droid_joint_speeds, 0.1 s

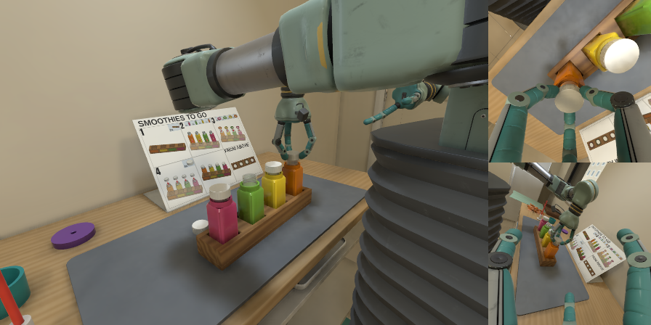R joints -49 114 18 110 10 65 119, 424 -222 288, 15 99 -8, 99 -15 1, 142, tips 0 -82 147, 71 41 147, -71 41 147. L joints 83 24 -78 106 -137 124 135, 461 68 165, 0 0 -100, -14 99 0, 34, tips 0 25 146, 22 -13 145, -21 -12 146. Torso joints 369. Base. Camera -33 446 346, 86 -40 -31, -44 -90 -5

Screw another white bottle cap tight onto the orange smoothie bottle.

[0.00, 0.00, 0.00, 0.00, 0.00, 0.00, 0.00, 0.00, 0.000, 0.000, 0.000, 0.000, 0.000, 0.000, 0.000, 0.000, 0.000, -0.02, 0.00, -0.01, -0.02, -0.01, -0.02, -0.01, 0.87, 0.000, 0.000, 0.000, 0.000, 0.000, 0.000, 0.000, 0.000, 0.000, 0.000, 0.000, 0.000, 0.00]
